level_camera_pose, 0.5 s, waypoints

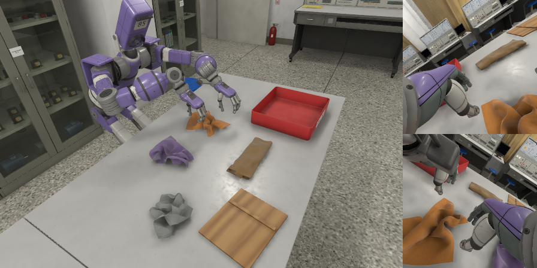R -50 647 1050, -3 99 14, 85 10 -52, 49, tips 15 14 125, 21 80 126, 4 77 126, -13 79 121. L 108 655 1108, 10 99 -13, -84 16 52, 50, tips 15 -15 125, 21 -82 126, 4 -77 126, -13 -79 122. Base. Camera 1543, -2 59 81, 100 4 0
R488662512497599514585510448049t500500500i500500500m500500500r500500500 L527664527510599487416516552050t500500500i500500500m500500500r500500500 B500500500

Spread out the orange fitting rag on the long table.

R474665521486598517583521448036t500507499i500493499m500497499r500497500 L531668524521597486418525551035t501493499i500508499m500504499r500503500
